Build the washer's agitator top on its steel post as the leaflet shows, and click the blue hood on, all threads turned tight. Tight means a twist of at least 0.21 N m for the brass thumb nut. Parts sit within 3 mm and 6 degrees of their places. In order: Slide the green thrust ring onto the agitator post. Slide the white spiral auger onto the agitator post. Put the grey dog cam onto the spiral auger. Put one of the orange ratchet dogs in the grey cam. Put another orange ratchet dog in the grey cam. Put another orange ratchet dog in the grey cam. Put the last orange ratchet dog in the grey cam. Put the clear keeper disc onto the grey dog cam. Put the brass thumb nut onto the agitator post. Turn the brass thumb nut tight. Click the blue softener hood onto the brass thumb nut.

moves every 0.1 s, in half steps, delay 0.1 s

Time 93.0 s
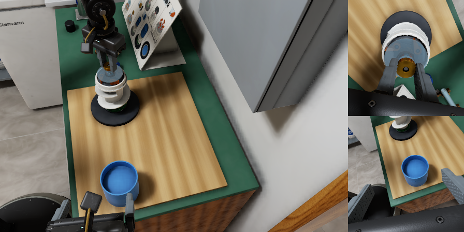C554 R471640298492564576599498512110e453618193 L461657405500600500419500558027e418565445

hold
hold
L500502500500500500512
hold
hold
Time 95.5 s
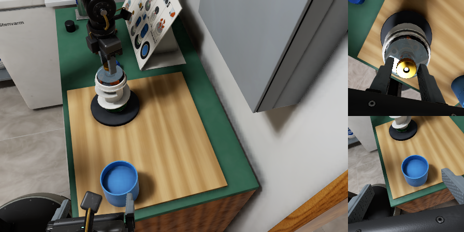C554 R471640298492565576599498512110e453618193 L461657406500600500566500425039e419571447

L500500500500396500500
L500500500500396500500e500492496
L500500500500396500500e497484492
L498500499500398500500
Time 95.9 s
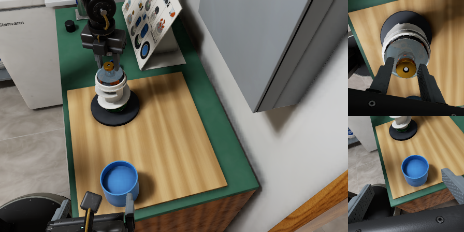C554 R471640298492565576599498512110e453618193 L461657406500600500600500493039e419571448

L498500499500398500500
L500500500500398500500e502504501
L502500501500396500500
L500498500500396500500
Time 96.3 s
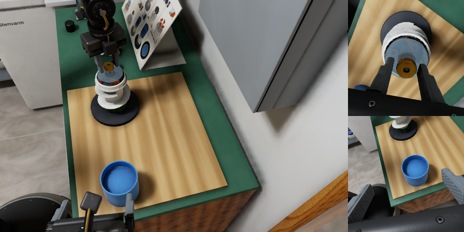C554 R471640298492564576599498512110e453618193 L461657406500600500577500564039e419570447

L498500499500396500500
L500500500500404500500e502502501
L499500502500440500500
L500500500500478500500
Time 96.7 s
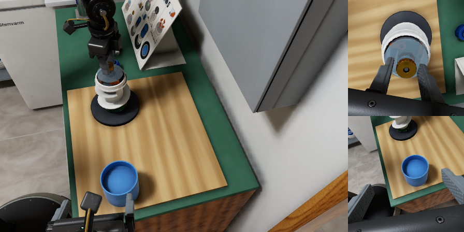C554 R471640298492564576599498512110e453618193 L461657405500600500512500599039e419572448

hold
L500500500500500500461
hold
hold
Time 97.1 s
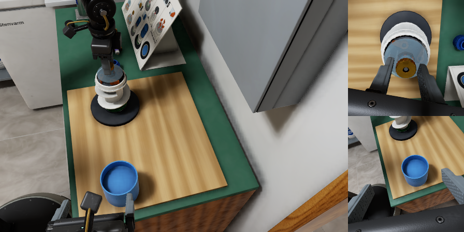C554 R471640298492564576599498512110e453618193 L461657406500600500502500600039e419572448

hold
hold
hold
L500498500500508500500
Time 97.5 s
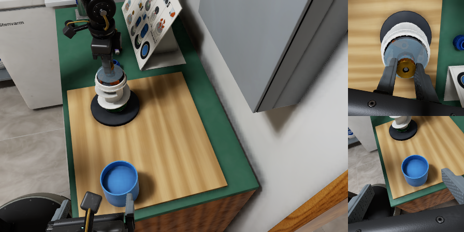C554 R471640298492564576599498512110e453618193 L461657406500600500502500600027e419572448

L500500500500544500500
L500500500500582500500
L500500500500600500500e497492497
L500500500500604500500
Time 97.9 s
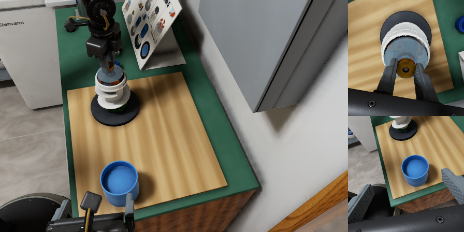C554 R471640298492564576599498512110e453618193 L461657406500600500542500591027e419572448

L500500500500602500500
L500500500500602500500e497490497
L500500500500604500500
L498500499500604500500
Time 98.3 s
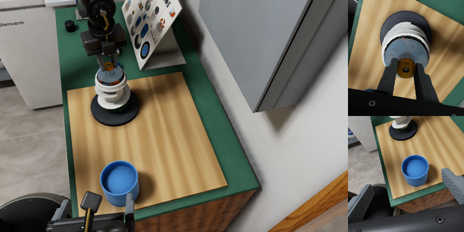C554 R471640298492565576599498512110e453618193 L461657406500600500593500536027e419570447

L498500499500602500500
L498500499500602500500e498490495
L498500499500604500500
L498500499502604501500
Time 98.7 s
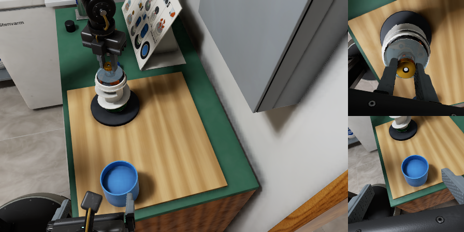C554 R471640298492565576599498512110e453618193 L461657406500600500592500461027e418569447

L498500499500604500500
L498500499500604500500e498490495
L498500499502604501500
L498500499500604500500
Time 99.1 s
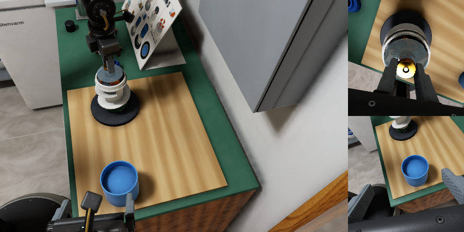C554 R471640298492565576599498512110e453618193 L461657406500600500539500408027e418567446

L498500499500604500500
L497500501502604501500e499490493
L497500501500604500500
L497500501502602501500e503506503
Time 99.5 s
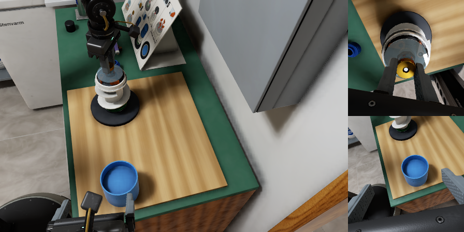C554 R471640298492565576599498512110e453618193 L461657405500600500463500407027e418566445

L497500501502602501500
L497500501500604500500
L497500501500604500500
L499500502502602501500
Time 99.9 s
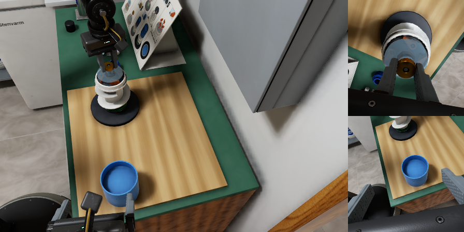C554 R471640298492564576599498512110e453618193 L461657405500600500409500459027e418567446

L499500502502604501500e499492493
L499500502500604500500
L499500502500604500500
L499500502502596501500e500490494
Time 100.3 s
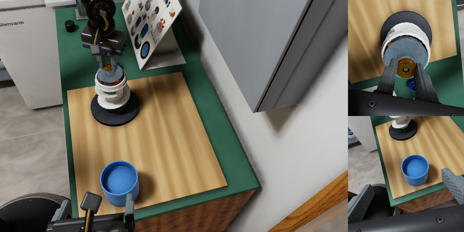C554 R471640298492564576599498512110e453618193 L461657405500600500406500535027e418566445

L499500502502560501500
L499500502500522500500
hold
hold
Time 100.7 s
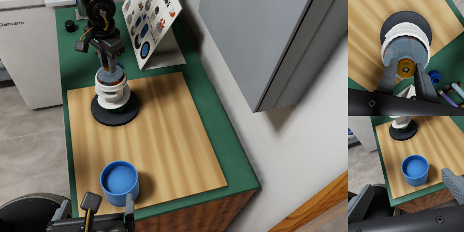C554 R471640298492564576599498512110e453618193 L461657405500600500425500566027e418565445

L499498502500500500512
hold
hold
hold
L500500500500492500500
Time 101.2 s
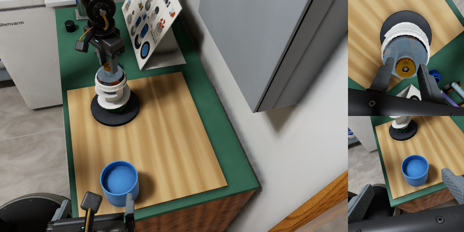C554 R471640298492564576599498512110e453618193 L461657406500600500425500566039e417565445

L501500498500456500500
L501500498500418500500
L500500500500400500500e502504501
L500500500500398500500
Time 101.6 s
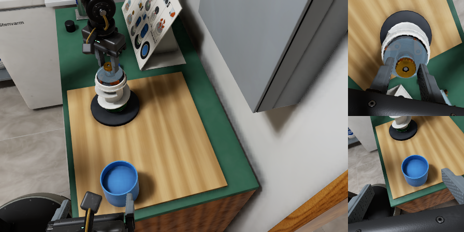C554 R471640298492564576599498512110e453618193 L461657406500600500408500539039e418566445

L498500499500398500500
L498500499500396500500
L500500500500396500500e502502501
L500500500500396500500
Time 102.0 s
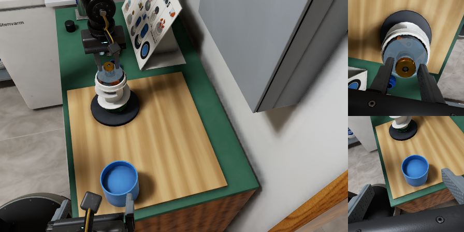C554 R471640298492564576599498512110e453618193 L461657405500600500406500465039e418567446

L500500500500398500500
L500500500500398500500
L500500500500396500500e502504501
L500500500500396500500
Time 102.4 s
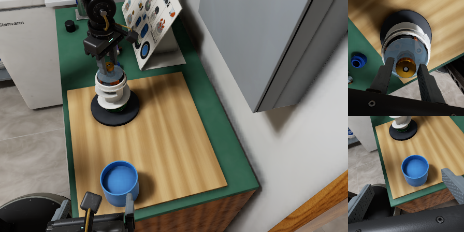C554 R471640298492564576599498512110e453618193 L461657405500600500457500410039e419569447

L500500500500396500500
L500500500500396500500e501506503
L500500500502396501500
L498500499502396501500
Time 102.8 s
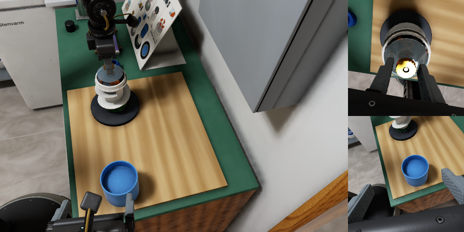C554 R471640298492564576599498512110e453618193 L461657406500600500533500406039e419570447

L498500499500396500500e499504502
L500498500501396498500
L499498502501396498500
L500500500500398500500
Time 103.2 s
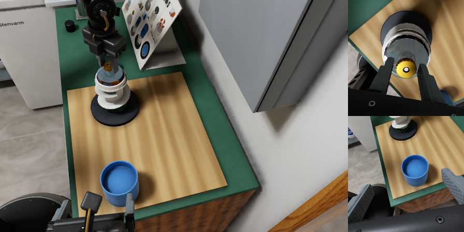C554 R471640298492565576599498512110e453618193 L461657405500600500590500456039e419571447

L500502500500396500500e500492496
L500500500500396500500e497480492
L498498499500398500500
L498500499500396500500
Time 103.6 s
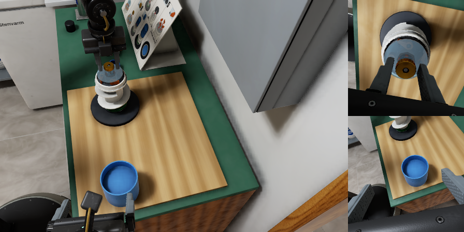C554 R471640299492565576599498512110e453618193 L461657406500600500595500531039e419570447

L500502500500396500500e499504502
L502500501500398500500
L500498500500396500500
L500498500500404500500e500504504
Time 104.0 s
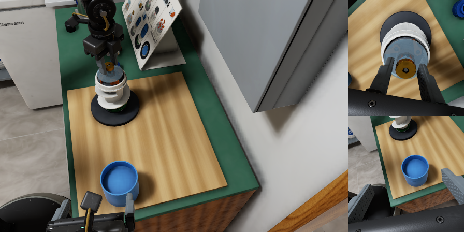C554 R471640299492565576599498512110e453618193 L461657406500600501547500588039e419571447

L500500500500440500500
hold
hold
L500500500500500500461
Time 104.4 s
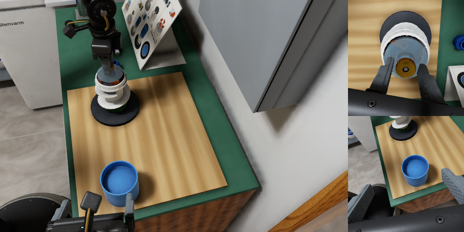C554 R471640298492564576599498512110e453618193 L461657406500600500502500600039e420572448

hold
hold
hold
L498500499500508500500
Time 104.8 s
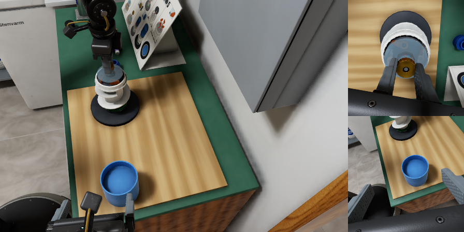C554 R471640298492564576599498512110e453618193 L461657406500600500502500600027e420572448

L498500499500544500500
L498500499500582500500
L498500499500600500500e496492498
L498500499500604500500
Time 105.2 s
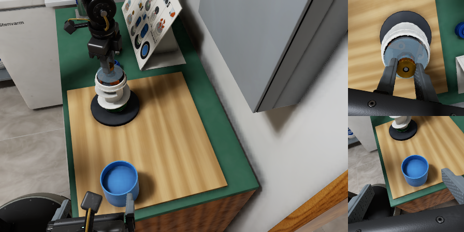C554 R471640298492565576599498512110e453618193 L461657406500600501532500595027e420572448

L500500500500604500500
L500500500500604500500e497492497
L500500500500604500500
L498500499499604502500
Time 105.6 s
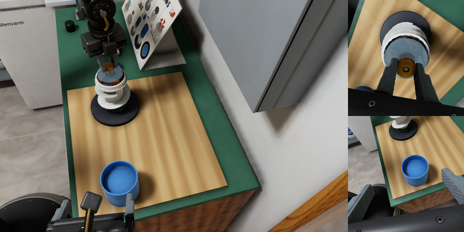C554 R471640298492564576599498512110e453618193 L461657405500600501589500546027e419570447

L498500499499604502500e497490497
L498500499499606502500
L498500499500604500500
L500500500499604502500
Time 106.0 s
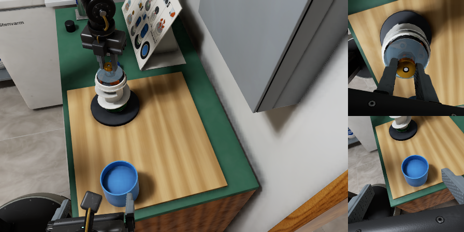C554 R471640298492565576599498512110e453618193 L461657405500600500595500470027e419568446

L500500500499604502500e500492494
L500500500500604500500
L500500500502604501500
L500500500500604500500e498492495
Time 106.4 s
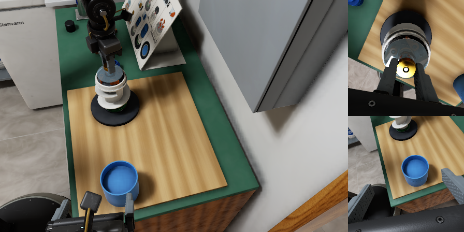C554 R471640298492564576599498512110e453618193 L461657405500600500547500412027e418567446

L500500500500602500500
L500500500500604500500
L500500500500604500500
L500500500500602500500e503508503
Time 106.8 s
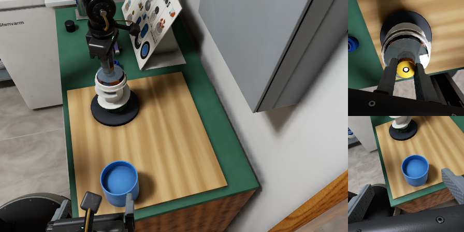C554 R471640298492564576599498512110e453618193 L461657406500600500472500404027e418566445

L500500500500602500500
L500500500500604500500
L500500500500604500500
L500500500500602500500
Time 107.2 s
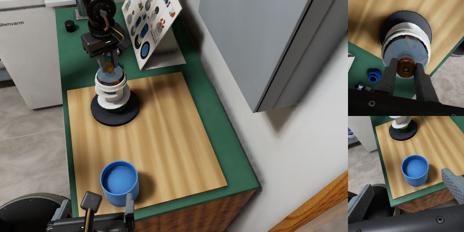C554 R471640298492564576599498512110e453618193 L461657406500600500409500459027e418567445

L500500500500604500500e499490493
L500500500500606500500
L498500499500604500500e502510505
L498500499500596500500
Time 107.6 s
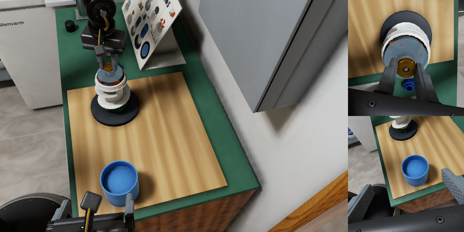C554 R471640298492564576599498512110e453618193 L461657406500600500406500534027e418567445

L498500499500560500500
L498500499500524500500
hold
hold
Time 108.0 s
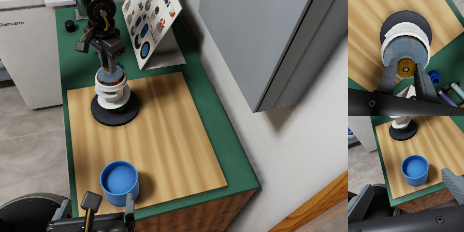C554 R471640298492564576599498512110e453618193 L461657406500600500425500566027e418567446

L500500500500498500512
hold
hold
hold
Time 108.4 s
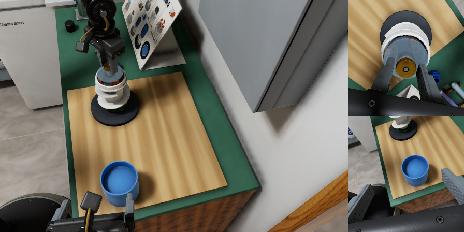C554 R471640298492564576599498512110e453618193 L461657406500600500425500566039e418567446

L500500500500494500500
L498500499500458500500
L498500499500418500500
L499500502500400500500
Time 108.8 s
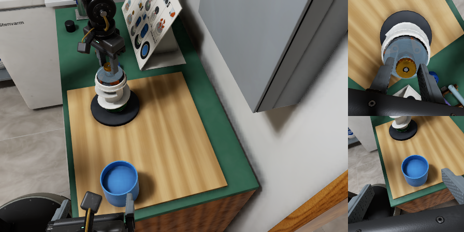C554 R471640298492564576599498512110e453618193 L461657405500600500417500556039e418568446

L499500502500398500500e501504503
L500500500500396500500
L500498500500396500500
L500500500500396500500
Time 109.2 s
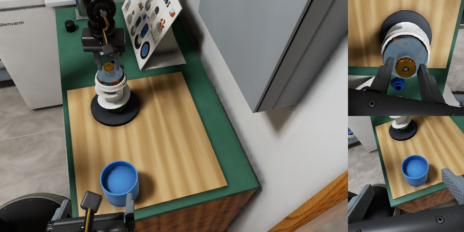C554 R471640298492564576599498512110e453618193 L461657406500600500401500483039e419569447

L500500500500398500500e503504499
L500500500500398500500
L500498500501396498500
L500500500501396498500e503504499
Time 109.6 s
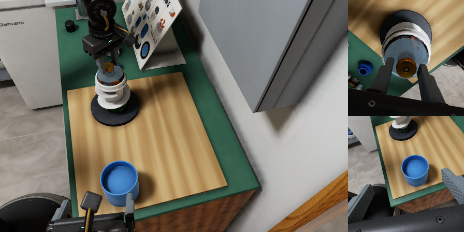C554 R471640298492565576599498512110e453618193 L461657406500600500441500419039e419571447

L500500500500398500500
L500500500500398500500
L500500500500398500500e502504501
L500500500500396500500e499486493
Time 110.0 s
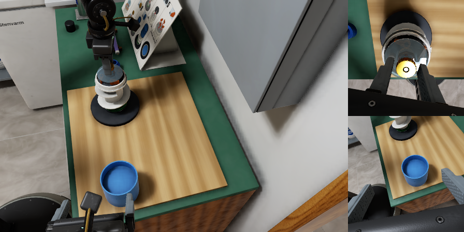C554 R471640298492564576599498512110e453618193 L461657406500600500523500403039e419572448

L498500499500396500500e497482492
L498500499500396500500
L500500500500398500500
L500500500500396500500
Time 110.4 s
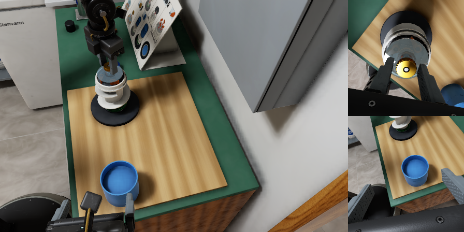C554 R471640298492564576599498512110e453618193 L461657405500600500579500439039e419570447

L500500500500396500500e500502500
L500500500500396500500
L500498500500396500500
L500500500500396500500e499492497
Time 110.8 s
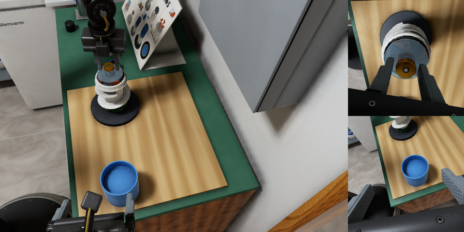C554 R471640298492565576599498512110e453618193 L461657406500600500599500512039e419572448

L499500502500396500500e497482492
L498498499500396500500
L498498499500398500500
L500500500500398500500e499504502
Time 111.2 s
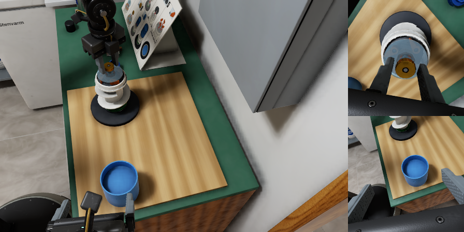C554 R471640298492564576599498512110e453618193 L461657406500600500563500578039e419570447

L502502501500404500500
L500500500500438500500
hold
hold
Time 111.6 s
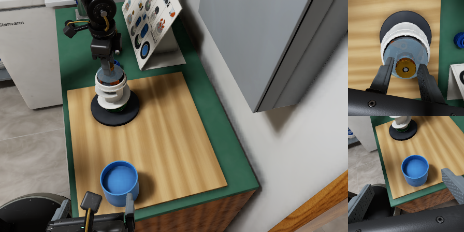C554 R471640298492565576599498512110e453618193 L461657406500600500504500600039e419571447

L500500500500500500461
hold
hold
hold
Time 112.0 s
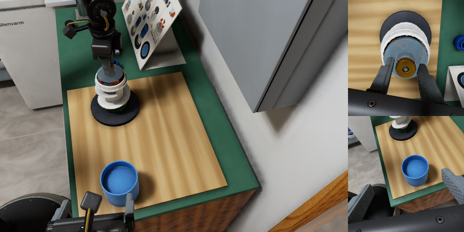C554 R471640298492564576599498512110e453618193 L461657405500600500502500600028e419572447

hold
hold
L498500499500508500500
L498500499500544500500
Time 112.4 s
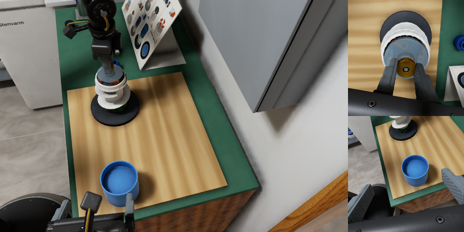C554 R471640298492564576599498512110e453618193 L461657406500600500503500600027e419572447

L498500499500582500500e499492497
L498500499500600500500
L498500499500604500500
L500500500500604500500e497492497
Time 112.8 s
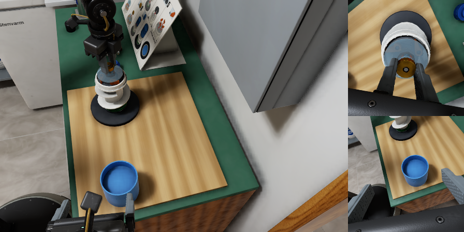C554 R471640298492564576599498512110e453618193 L461657405500600500558500581027e419570447

L500500500500604500500
L500500500500604500500
L500500500500604500500e497492497
L500500500500604500500
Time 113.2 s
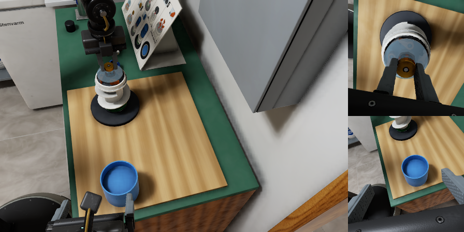C554 R471640298492564576599498512110e453618193 L461657405500600500598500518027e419569447

L497500501500602500500
L499500502500602500500e500494494
L500500500500604500500
L500500500500604500500
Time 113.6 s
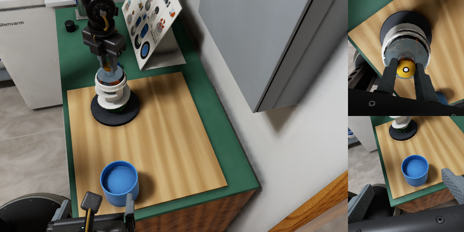C554 R471640298492564576599498512110e453618193 L461657405500600500577500436027e418568446

L500500500502604501500e500490494
L500500500502604501500
L500500500502604501500
L500500500502602501500
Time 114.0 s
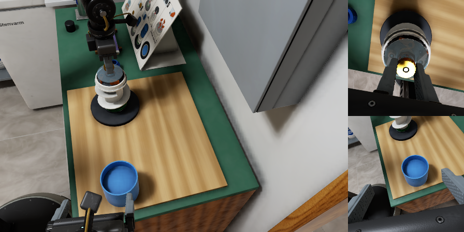C554 R471640298492564576599498512110e453618193 L461657405500600500520500402027e418567445

L500500500502604501500e503508503
L500500500502604501500
L500500500502604501500
L500500500500604500500e500492496
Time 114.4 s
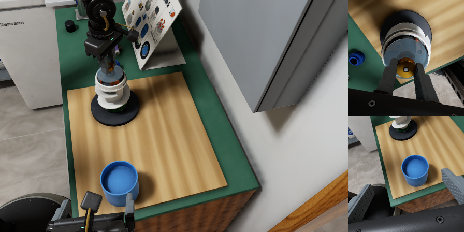C554 R471640298492565576599498512110e453618193 L461658406500600500446500416027e418568446

L500500500500602500500
L500500500500602500500
L500500500500604500500
L500500500500604500500e501508503
